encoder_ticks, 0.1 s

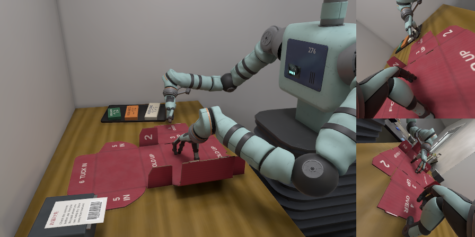R joints 21 40 -4 88 111 -97 -34, 458 -287 21, 5 14 -99, 30 94 14, 26, tips 14 13 90, 13 65 91, 5 37 63. L joints 43 26 -50 98 63 -72 25, 448 -16 13, 2 -3 -100, -54 84 -3, 80, tips 12 9 104, 18 -83 106, 3 -86 105. Torso joints 290. Base. Camera 620 700 481, -18 -90 -40, -98 19 0
2283,2508,2007,3054,3315,944,1659,26,14,13,90,13,65,91,5,37,63,2542,2339,1479,3165,2765,1226,2337,80,12,9,104,18,-83,106,3,-86,105,290,0,0,2048

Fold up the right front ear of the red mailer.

2280,2506,2006,3047,3312,945,1650,26,13,13,90,13,65,91,5,37,62,2537,2336,1475,3150,2763,1240,2321,65,13,2,106,18,-82,106,4,-84,106,290,0,0,2048
